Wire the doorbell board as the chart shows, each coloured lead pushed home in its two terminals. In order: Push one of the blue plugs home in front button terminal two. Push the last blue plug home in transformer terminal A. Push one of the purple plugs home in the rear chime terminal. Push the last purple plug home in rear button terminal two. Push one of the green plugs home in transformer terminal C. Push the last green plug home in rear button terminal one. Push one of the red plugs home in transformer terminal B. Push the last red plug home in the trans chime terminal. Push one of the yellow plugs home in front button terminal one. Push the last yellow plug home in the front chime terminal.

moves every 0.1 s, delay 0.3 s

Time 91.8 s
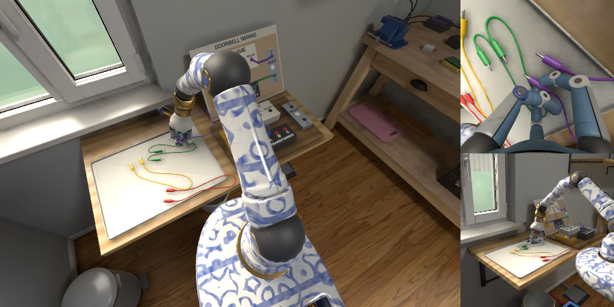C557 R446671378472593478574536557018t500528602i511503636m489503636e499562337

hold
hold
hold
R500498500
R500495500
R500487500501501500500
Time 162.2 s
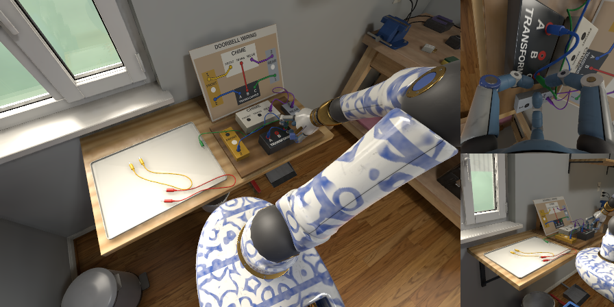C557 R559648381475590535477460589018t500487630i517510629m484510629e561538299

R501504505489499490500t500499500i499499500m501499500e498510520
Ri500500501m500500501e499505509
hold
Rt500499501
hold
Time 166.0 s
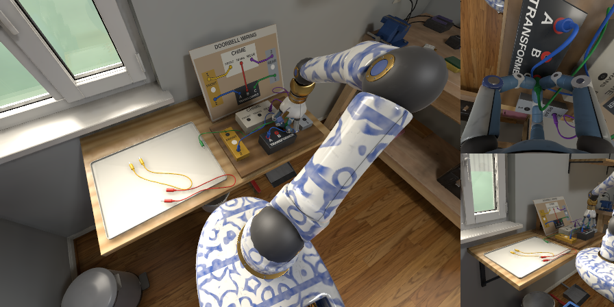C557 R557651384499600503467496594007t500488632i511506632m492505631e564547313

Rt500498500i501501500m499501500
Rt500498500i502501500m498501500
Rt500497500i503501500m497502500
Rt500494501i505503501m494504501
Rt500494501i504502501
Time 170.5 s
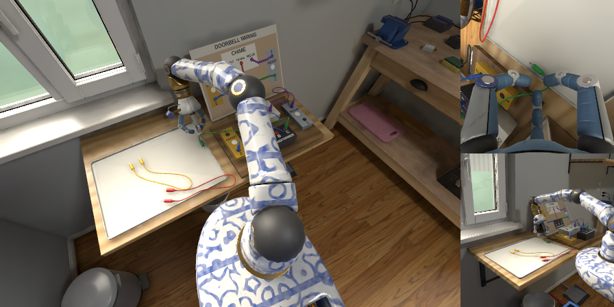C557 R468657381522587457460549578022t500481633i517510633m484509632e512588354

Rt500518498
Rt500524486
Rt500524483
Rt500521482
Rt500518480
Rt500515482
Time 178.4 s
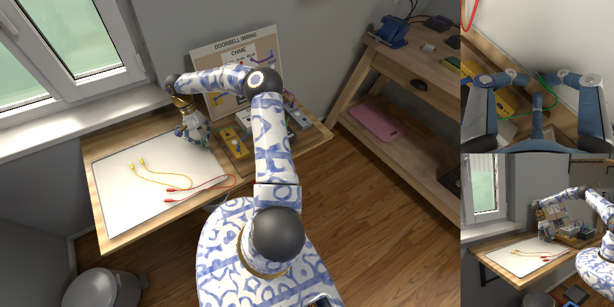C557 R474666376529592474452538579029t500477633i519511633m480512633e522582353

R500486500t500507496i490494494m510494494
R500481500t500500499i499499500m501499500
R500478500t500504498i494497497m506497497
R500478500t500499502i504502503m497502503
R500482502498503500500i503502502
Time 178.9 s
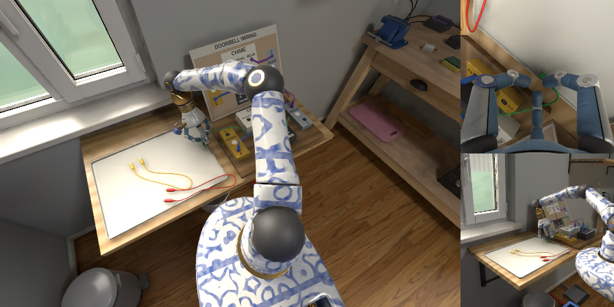C557 R474661376529592474452538579016t500482630i513507629m487508629e522579352

R499487505496506500500t500498502
R498494508493509500500t500499501
R497500509492511501500
R497504510491512501500
R498504511491512500500
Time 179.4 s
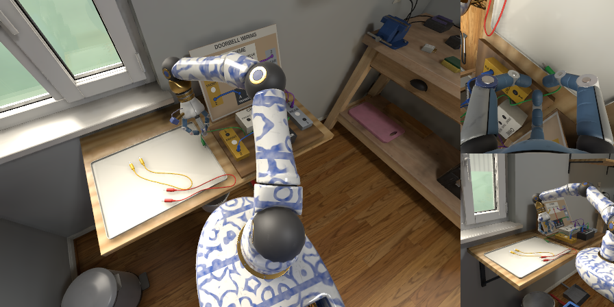C557 R474652377526591466458542580022t500481632i516509632m484509632e521578352

R497504512492509499500
R497504512494506499500
R497503509497503499500
R498502505
hold
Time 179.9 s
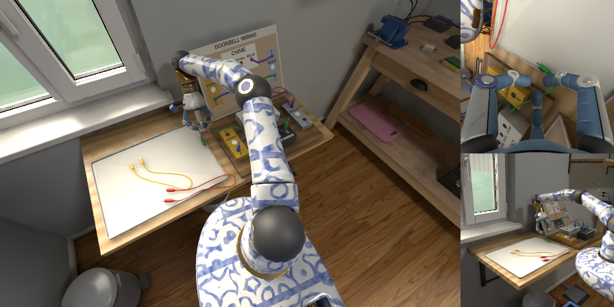C557 R472654383518584449473554580022t500481632i516509632m484509632e514591355

R500500501
hold
R500500500
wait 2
Rt500511506
Rt500515502
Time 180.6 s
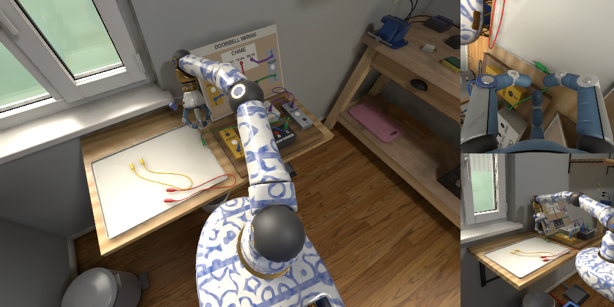C557 R471655384518584448473555579022t500481632i516509632m484509632e512593355

Rt500521492
Rt500524484
Rt500522482
Rt500520480
Rt500517480
hold
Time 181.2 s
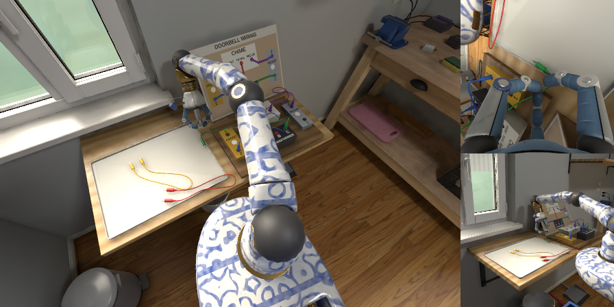C557 R471655384518584448473555579014t500508625i516509632m484509632e512593355

hold
R501504497500501500500
R502510493500502501500
R504516489500503501500
R505519486500504500500
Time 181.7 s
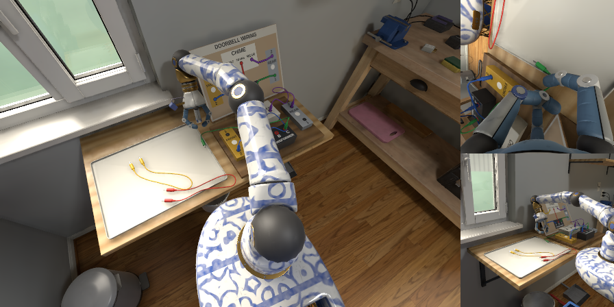C557 R471655384518584448473555579028t500528603i516509632m484509632e512593355

R505520485500504500500
R504520487500503501500
R503517491500502501500
R502513495t500500499
R501508497
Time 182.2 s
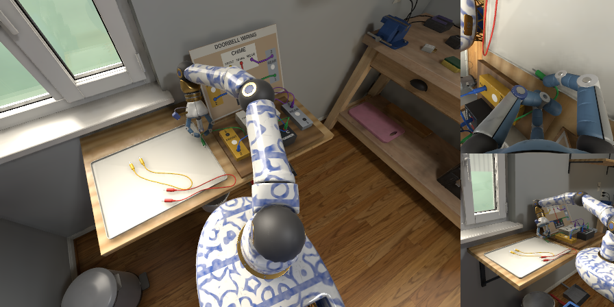C557 R473664378514584447478555581028t500528602i516509632m484509632e521592356

R501506498t500500499
R501506499
hold
Rt500500501
hold
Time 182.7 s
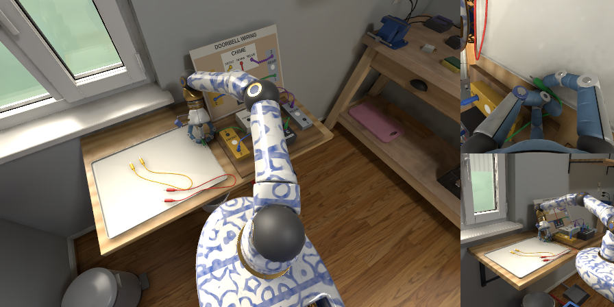C557 R474669376514585448479553582027t500528601i516509632m484507632e522593357

Rt500500501
Rt500500501
hold
Rt500500499
Rt500500498
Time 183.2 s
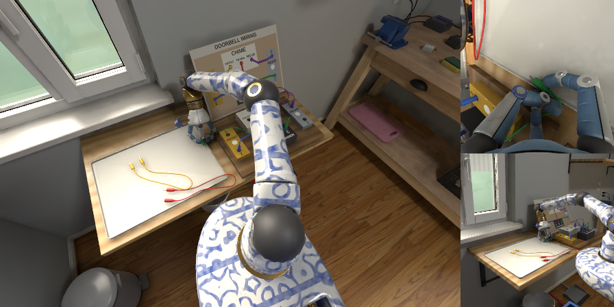C557 R474669376515585449479553582028t500528602i516509632m483506631e522593357

hold
hold
Rt500500501
hold
Rt500500502
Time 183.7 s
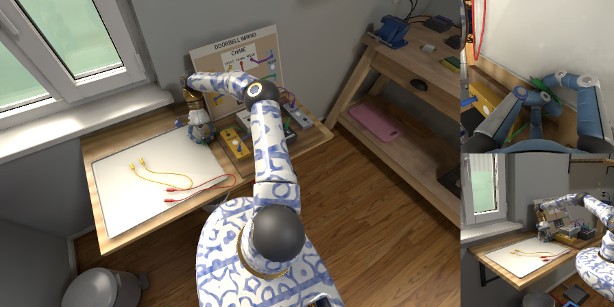C557 R474669376514585449479553582027t500528601i517509632m484506631e523593357

hold
Rm500502501
Ri500501501
Rt500500499
Rt500500498
hold
Rm500503500
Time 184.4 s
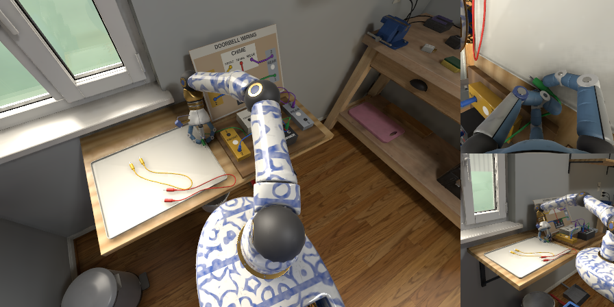C557 R474669376514585448479553582028t500528603i517509632m483507632e523593357

hold
Rt500500501
Rt500500502m500502501
hold
hold
hold
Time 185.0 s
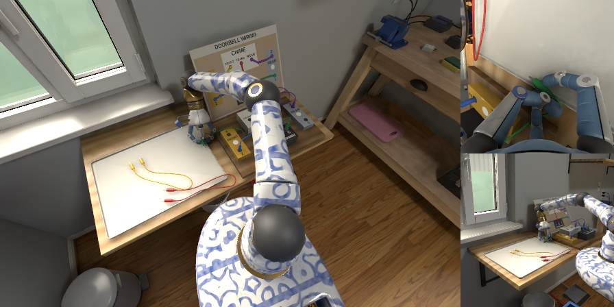C557 R474669376513584448479554582027t500528602i516509632m484508632e523593357

Rt500500498
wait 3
Rt500500501
hold
hold
Rt500500501
hold
R500500500
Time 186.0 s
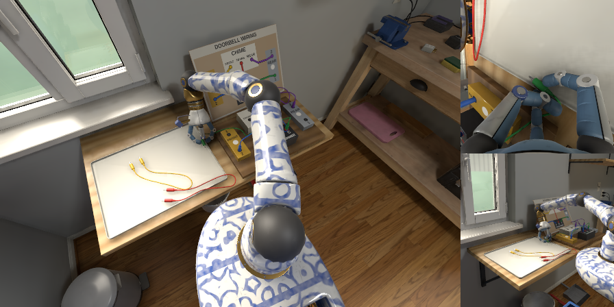C557 R474669376513584448479554582027t500528602i516509632m484508632e523593357

R500499500499499500500t500500499
R500498500499494500500t500500498
R499497501500490500500
R498497501500489500500
R499498500500490500500t500500501
R500501500
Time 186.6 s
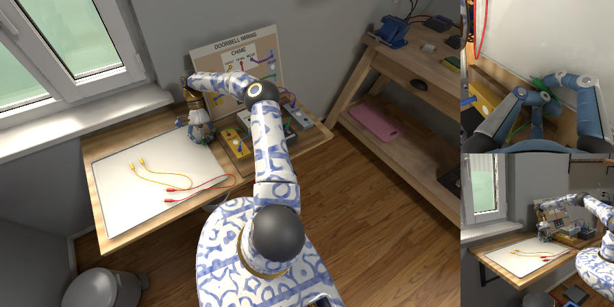C557 R474669376516584448474554580028t500528601i516510633m484508632e521593356

R500502500t500500502
R500502500t500500501
hold
hold
Rt500500499
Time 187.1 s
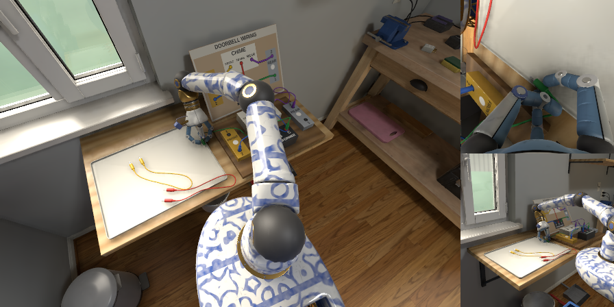C557 R474669376522584451466554577028t500528602i516510633m484509633e519594356

Rt500500498
hold
hold
R500500501500502500500t500500501
R500500502500504500500
Rt500500502
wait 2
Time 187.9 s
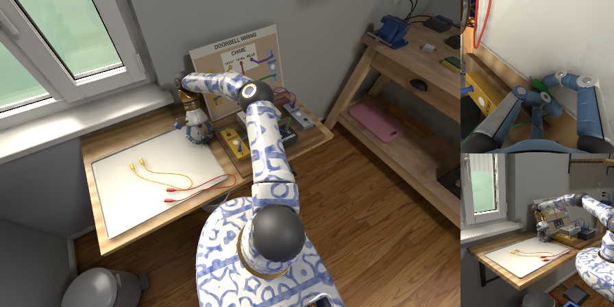C557 R474669376521584450467554578028t500529601i516510633m484509633e519594356

hold
Rt500500499
Rt500500498
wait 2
R501496500t500477523i497498500m504498500
R501492500t500454532i500500499m501500500
R500485500i501500500m499500500
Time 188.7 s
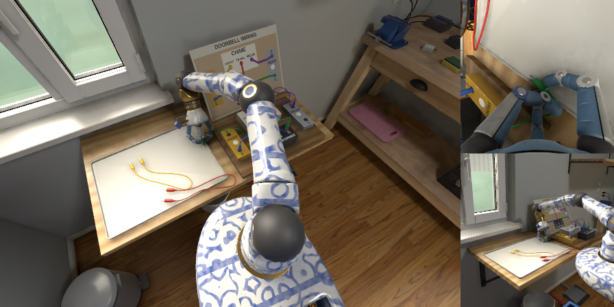C557 R474669377520584450469554578028t500529601i516510633m484509633e519594356

R499478501m498501500
R499476503500501500500t500490502
R499478506501502500500
R498488513503503501500t500498500
R496497519504503501500
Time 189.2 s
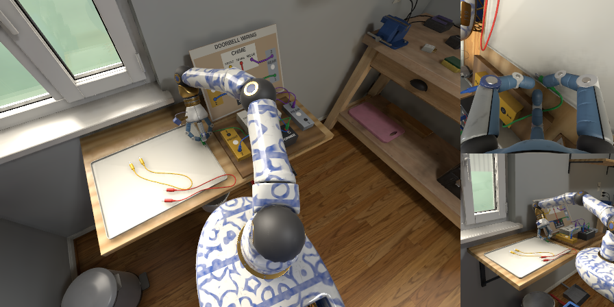C557 R474661377520584450469554578020t500484632i517509633m484509633e520590355

R497502516503502501500
R498503509502501501500
R499501504
hold
R500500500
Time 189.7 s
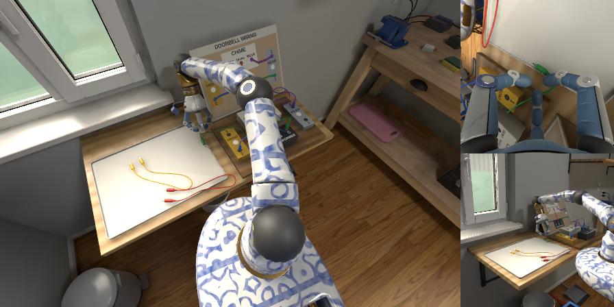C557 R472657383516587453471550582022t500481632i517509633m484509633e517590355

hold
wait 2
Rt500511506
Rt500515502
Rt500521492
Rt500524484
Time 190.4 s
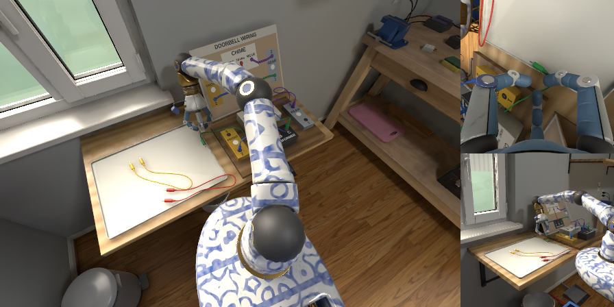C557 R472658385516587454471549582022t500481633i517509633m484509633e517590355

Rt500522483
Rt500520480
Rt500517480
hold
hold
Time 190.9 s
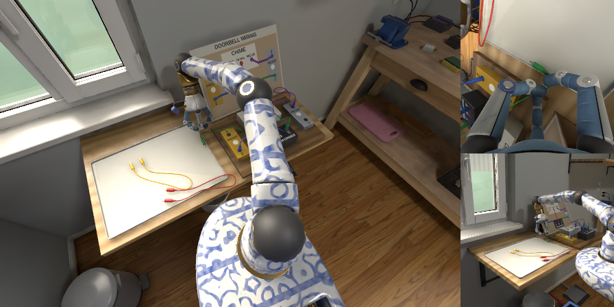C557 R472658385516587454471549582019t500514620i517509633m484509633e517590355

R501505496500499499500
R503511491501497498500
R505517486502495497500e505494499
R506521483502494497500
R505520486501496498500
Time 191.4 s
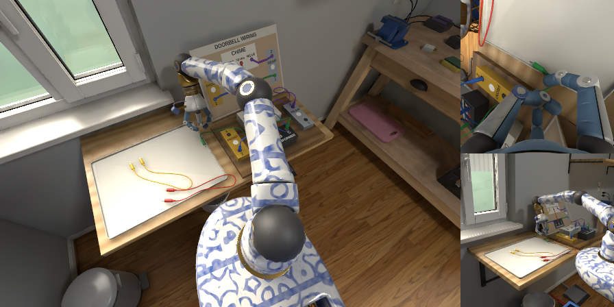C557 R472659383517587454471549582028t500528602i517509633m484509633e518590355

R503516491500498499500
R502512495
R501508498t500500499i499501500
hold
hold
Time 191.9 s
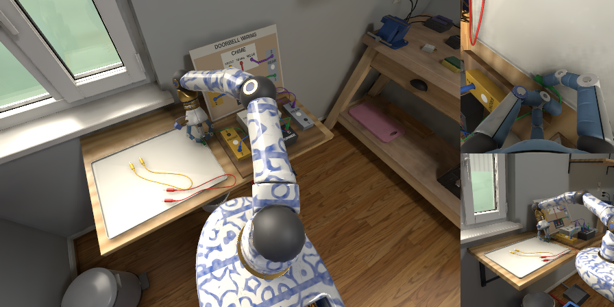C557 R475669377524587457467549581028t500528602i517509633m484509633e520590356

hold
hold
Rt500500501
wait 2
R502501499
R502498500500499499500
R500497500501494499500t500500499
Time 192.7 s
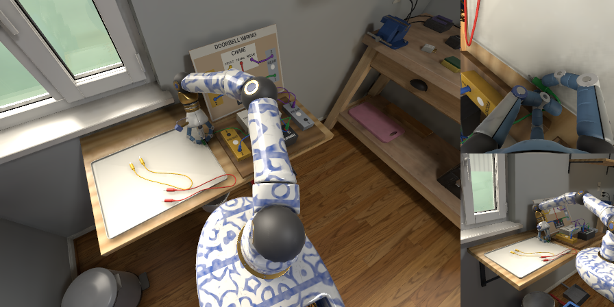C557 R474670377523588458467548581028t500528602i517507631m484509633e520590356

R498496501501490500500t500500498
R498499501500493501500t500500499
R499503501
R500503500t500500501
Rt500500501
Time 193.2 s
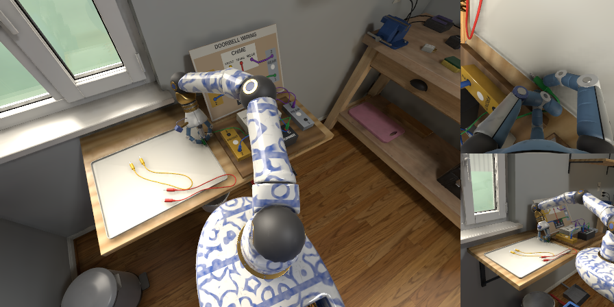C557 R474669377527588461459547578028t500528601i517510633m484509633e519589355

Rt500500501
Rt500500501
hold
hold
R500500500t500500499
R501499500t500500498
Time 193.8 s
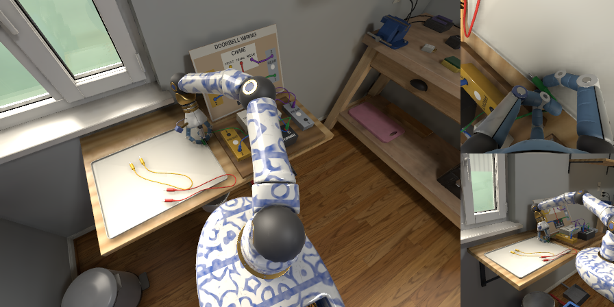C557 R474669377526588461458547578028t500528603i516509632m484509633e519590355

R503500500500505499500
R505502501500510500500
R504503501500508500500t500500501
R502504501
hold
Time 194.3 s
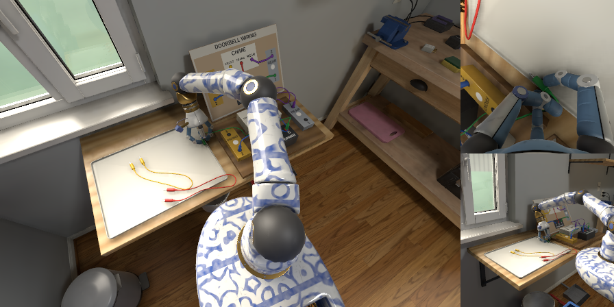C557 R475669378524588459464547581028t500528601i518508633m484509633e521589356

Rt500500501
R502503500
hold
Rt500500499
hold
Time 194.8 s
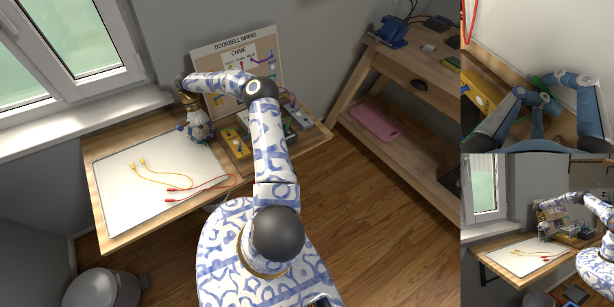C557 R475670378522588459466547582028t500528602i517507632m484509632e521590356

hold
hold
hold
Rt500500501
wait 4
Rt500500499
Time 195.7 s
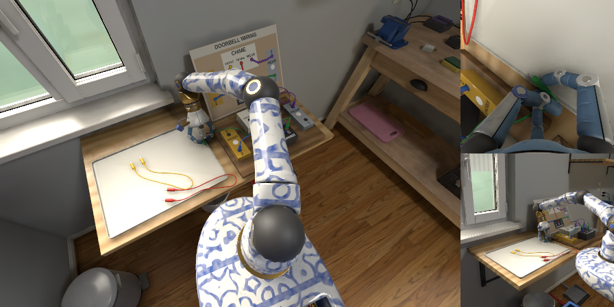C557 R475670378522588459466546582028t500529602i517507632m484509632e521590356

hold
hold
hold
hold
Rt500500501
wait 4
Rt500500499
Rt500499498
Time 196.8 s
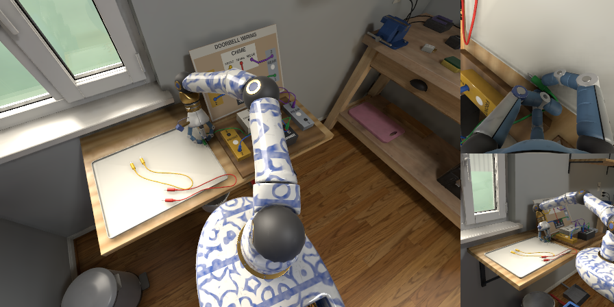C557 R475670378522588459466547582028t500529602i517507632m484509632e521590356

hold
hold
Rt500500501
hold
Rt500501502
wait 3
Rt500500499
Rt500499498
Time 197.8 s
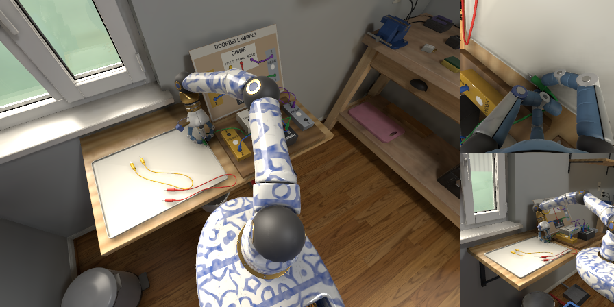C557 R475670378522588459466547582028t500529603i517507632m484509632e521590356

hold
hold
Rt500500501
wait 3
Rt500500501
hold
Rt500500499
Rt500500498
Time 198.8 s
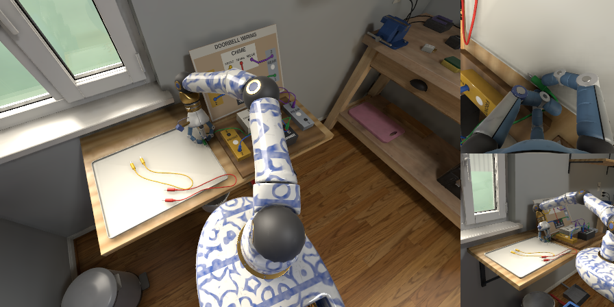C557 R475670378522588459466547582027t500528602i517506632m484509632e521590356

hold
hold
Rt500500501
hold
Rt500500502
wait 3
R501503500500500499500t500500498
hold
hold
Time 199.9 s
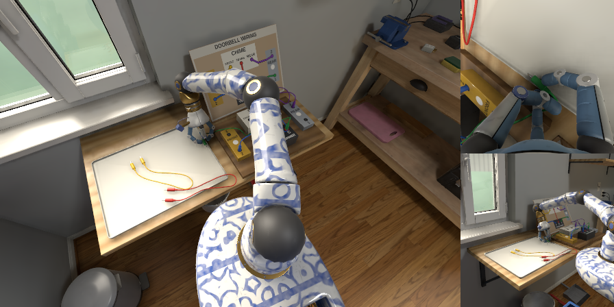C557 R475670378522589459466546582027t500528601i517506632m484509632e521590356

hold
hold
Rt500500501
Rt500500502
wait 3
Rt500500498
hold
hold
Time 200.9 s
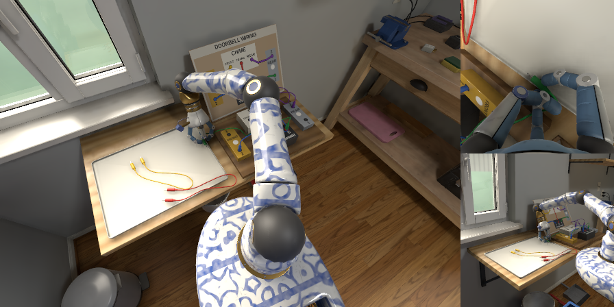C557 R475670378522589459466546582027t500528602i517506632m484509632e521590356

hold
hold
Rt500500501
Rt500500502
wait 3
Rt500500498
hold
hold
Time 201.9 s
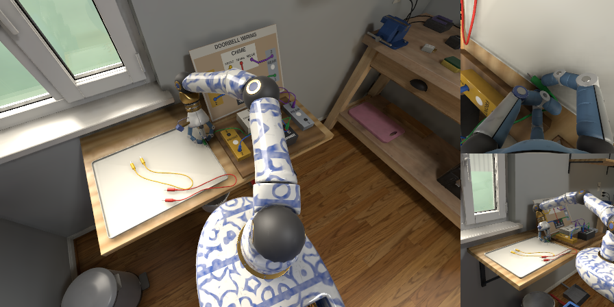C557 R475670378522589459466546582027t500528601i517506632m484509632e521590356

hold
Rt500500501
hold
hold
Rt500500501
hold
hold
Rt500500499
Rt500500498
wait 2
Rt500500501
hold
Rt500500502
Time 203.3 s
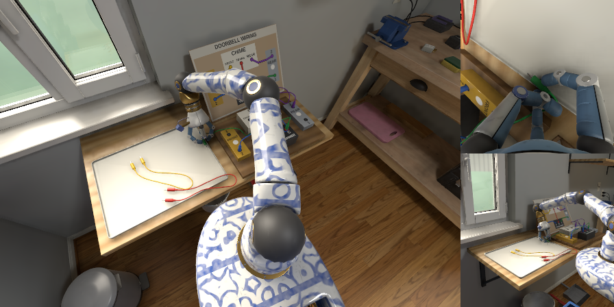C557 R475670378522589459466546582027t500528601i517506632m484509632e521590356

Rt500500501
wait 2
R502500500t500490512i493500501m506497500
R502496500t500463528i497503501m501499500
R501489500t500459527i498504501m499500501
R500482500m497502500
R500479500t500479506i500503499m497502500
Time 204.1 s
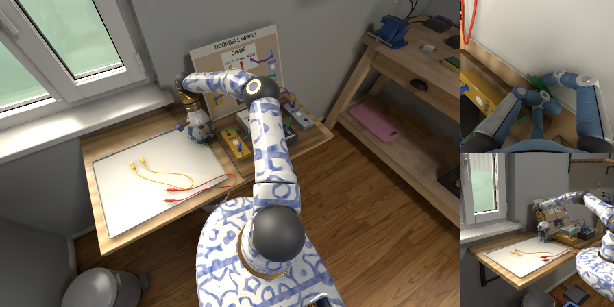C557 R475669378522589459466546582021t500523609i516507633m487508633e522589355

R500479501t500491502i501500499
R499481503499501500500i502499500
R497485506i502499500
R495494513498502502500
R494501517497503502500
